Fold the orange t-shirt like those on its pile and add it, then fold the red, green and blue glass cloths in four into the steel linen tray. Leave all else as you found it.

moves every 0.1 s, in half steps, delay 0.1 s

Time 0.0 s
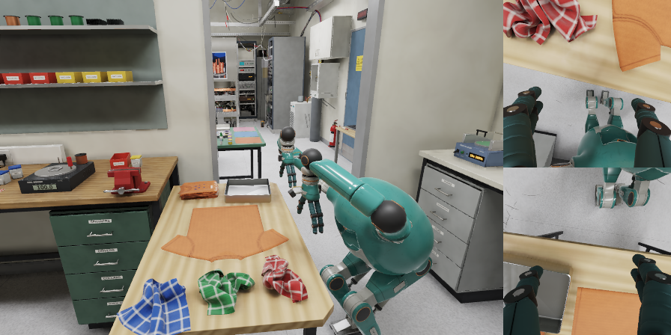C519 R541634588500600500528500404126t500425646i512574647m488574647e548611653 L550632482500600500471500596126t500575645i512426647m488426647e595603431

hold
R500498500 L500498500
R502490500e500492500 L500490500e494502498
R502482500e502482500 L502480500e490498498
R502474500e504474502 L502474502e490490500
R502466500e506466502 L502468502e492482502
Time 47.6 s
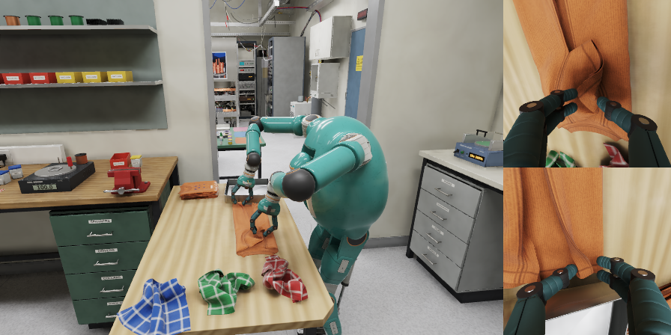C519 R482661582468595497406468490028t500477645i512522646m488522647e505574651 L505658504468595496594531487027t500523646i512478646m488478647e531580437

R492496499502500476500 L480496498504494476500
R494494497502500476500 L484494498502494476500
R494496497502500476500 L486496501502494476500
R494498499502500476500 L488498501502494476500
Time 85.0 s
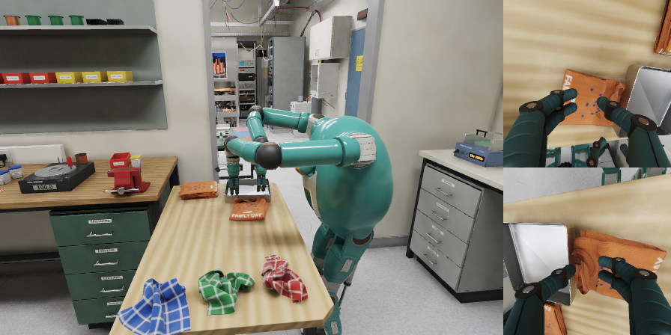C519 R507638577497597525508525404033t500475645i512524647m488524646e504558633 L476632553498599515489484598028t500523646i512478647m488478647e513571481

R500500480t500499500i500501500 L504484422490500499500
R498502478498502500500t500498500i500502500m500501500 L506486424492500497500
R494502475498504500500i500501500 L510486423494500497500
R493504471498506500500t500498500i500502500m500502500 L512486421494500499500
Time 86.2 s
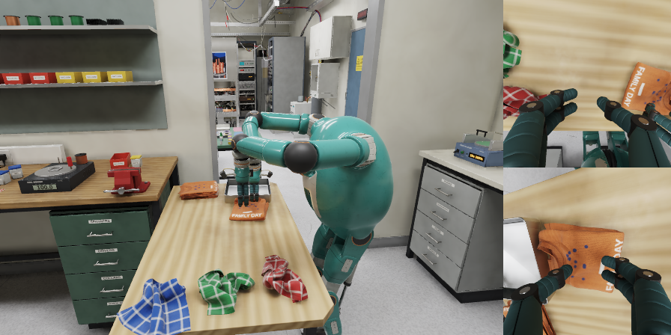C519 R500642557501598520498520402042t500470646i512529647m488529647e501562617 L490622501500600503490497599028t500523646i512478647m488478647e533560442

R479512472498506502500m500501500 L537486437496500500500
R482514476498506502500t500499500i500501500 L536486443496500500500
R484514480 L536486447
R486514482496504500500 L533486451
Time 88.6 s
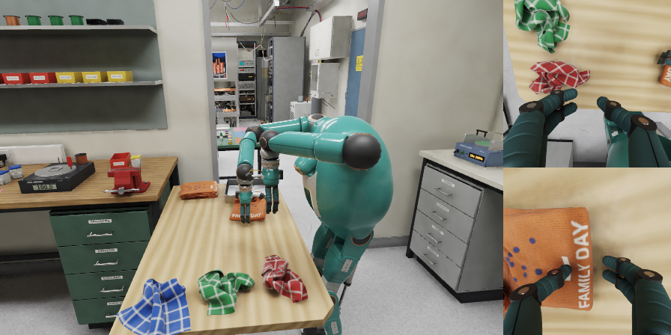C519 R491663545501599515490515402045t500468646i512530647m488530647e501578605 L514614472500600500490500599028t500523646i512478647m488478647e567551421

R500510500
hold
R500502502
hold
Rm500501500
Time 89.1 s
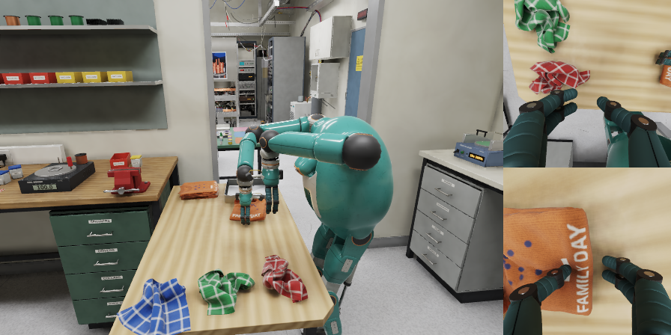C519 R491665545501599515490515402045t500468646i512530646m488530646e501578605 L514614472500600500490500599028t500523646i512478647m488478647e567551421

hold
Rt500502500i500499501m500499501
R500502502502500500500t500503499i500498500m500498500
R500502504t500508498i500494499m500494499
R499502506504500500500t500515496i500488497m500489497
R499502506t500518495i500486497m500486497
R500500504504500498500t500517494i500486496m500486496
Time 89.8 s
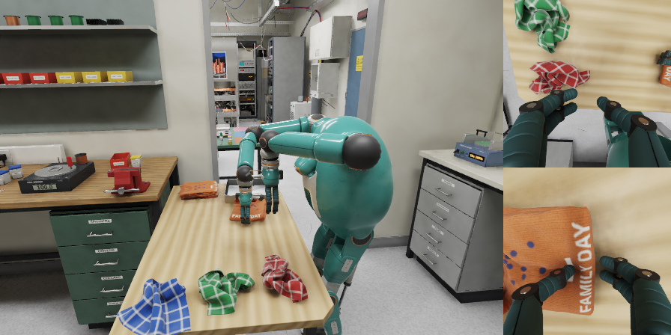C519 R491665546501599516490516402031t500476644i512524645m488524645e501579605 L514614472500600500490500599028t500523646i512478647m488478647e567551421

R502500504504500498500t500509498i500492499m500492499
R502500504504500500500t500499502i500499501m500499501
R502500504504500500500t500494504i500503502m500503502
R500500504506500499500t500494503i500504502m500503502
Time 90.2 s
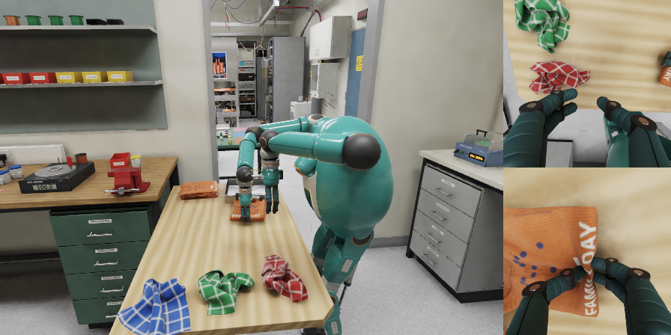C519 R491665547502598519490519402007t500489641i512513643m488513644e501578604 L514614472500600500490500599028t500523646i512478647m488478647e567551421

R500500504506500499500t500493503i500505502m500505502
R500500502506500501500t500495503m500503502
R500500504506500501500t500497502i500500501m500500501
R502500504506500499500t500504499i500497499m500496499
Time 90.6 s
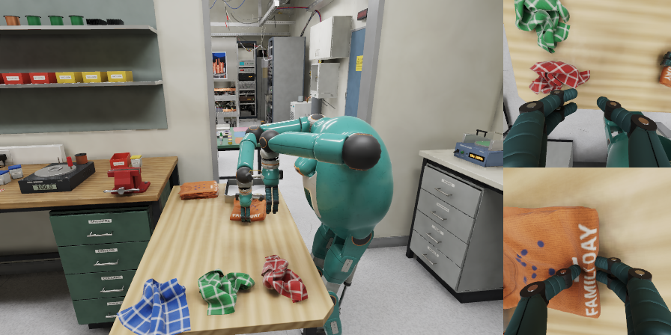C519 R491665548502597523490523403019t500482645i512518646m488518646e501578602 L514614472500600500490500599028t500523646i512478647m488478647e567551421

R502502504508500499500t500514495i500490497m500489497
R500502504508500499500t500522489i500483493m500483493
R500500504510500499500t500521490i500483494m500483493
Rt500512494i500489496m500488495
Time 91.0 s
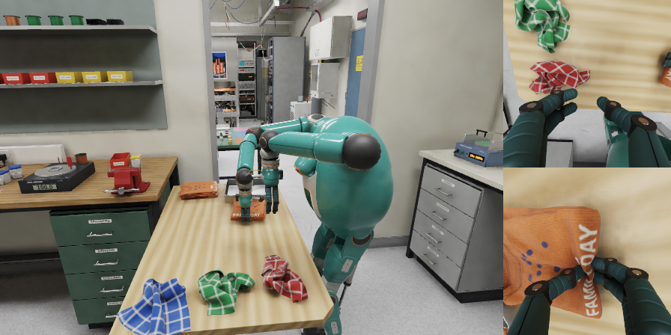C519 R491665549503596528491528405001t500492641i512510643m488510644e501579600 L514614472500600500490500599028t500523646i512478647m488478647e567551421

Rt500508497i500493498m500492497
Rt500506498i500495499m500494498
Rt500511496i500491497m500490497
Rt500514493i500488495m500487495
Rt500520488i500483492m500482491
Rt500522487i500481491m500480490
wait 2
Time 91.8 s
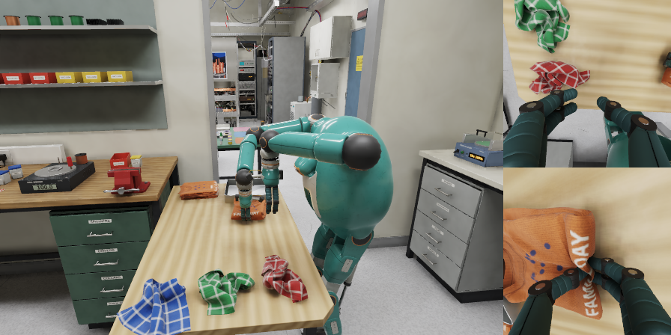C519 R491665549503595531491531405000t500494642i512508644m488509644e502579598 L514614472500600500490500599028t500523646i512478647m488478647e567551421

Rt500522486m500480490
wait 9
R500490500
R500480502
R500472502
R500468502
R500466502
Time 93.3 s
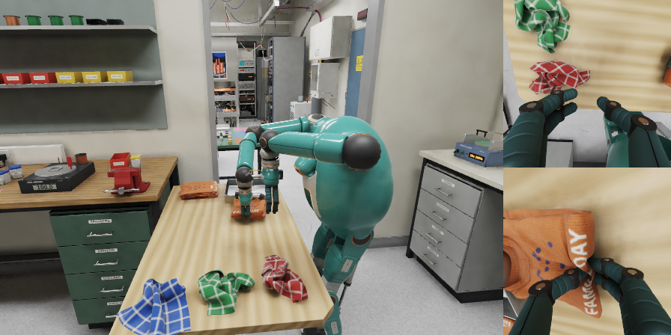C519 R491662549503595531491531405000t500494642i512508644m488509644e501577599 L514614472500600500490500599028t500523646i512478647m488478647e567551421

R500466504
R502464504
R500460504e499470506
R499458506e499468508
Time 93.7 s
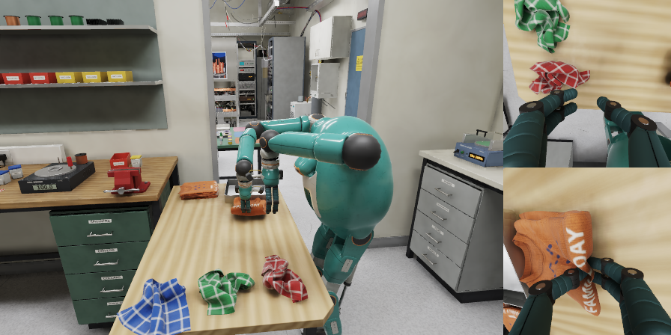C519 R491654550503595531491531405000t500494642i512508644m488509645e501572601 L514614472500600500490500599028t500523646i512478647m488478647e567551421

R501456506e499470510
R501454510e499472514
R501448512e500468516
R499446514e502466518
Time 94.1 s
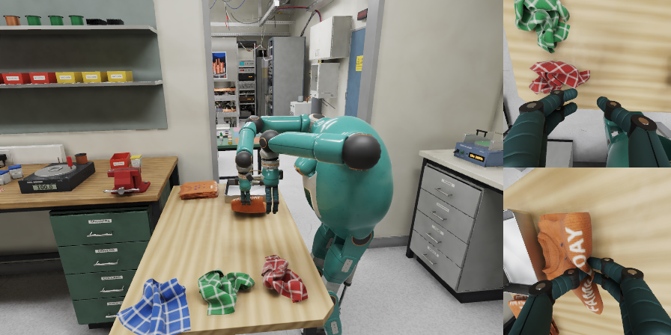C519 R491646551503595531491531405000t500494642i512508644m488509645e501566604 L514614472500600500490500599028t500523646i512478647m488478647e567551421

R501446514
R500446516
R500446516
R499446514
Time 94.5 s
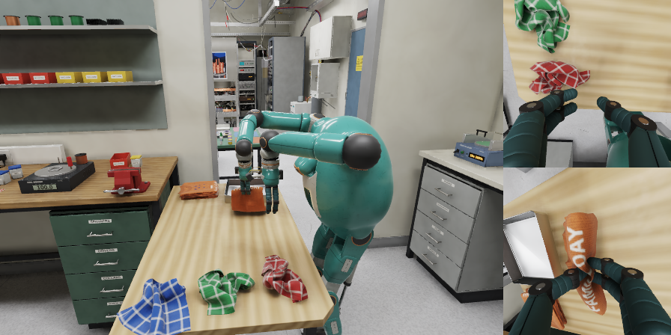C519 R491633555503595531491531405000t500494642i512508644m488509645e501559608 L514614472500600500490500599028t500523646i512478647m488478647e567551421

R499450512500498498500
R499452512502496498500
R499452514502494500500
R497452514500494500500
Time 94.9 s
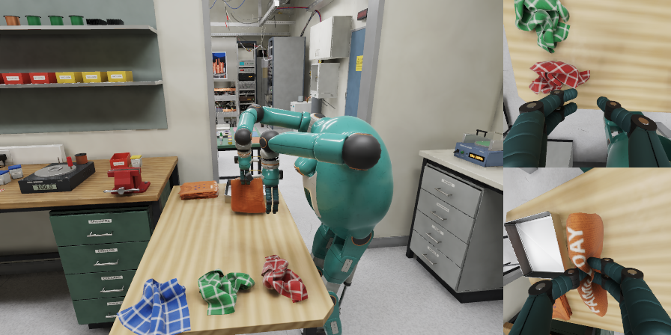C519 R491622558503595531492531405000t500494642i512508644m488509645e502553612 L514614472500600500490500599028t500523646i512478647m488478647e567551421

R497452512500494500500e507468515
R497454512500496500500e509468513
R497456512500496500500
R495452512500494500500
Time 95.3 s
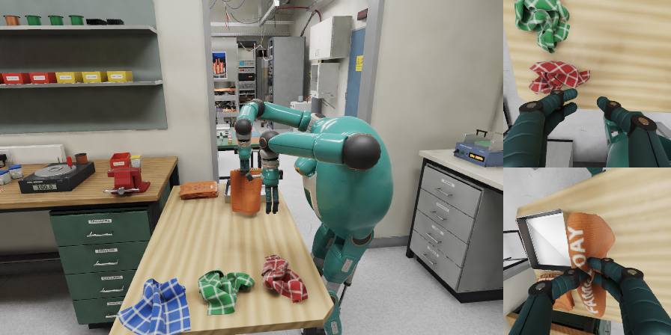C519 R491613560501595531496531405000t500494642i512508644m488509645e503547615 L514614472500600500490500599028t500523646i512478647m488478647e567551420

R495460512
R495474508
hold
hold
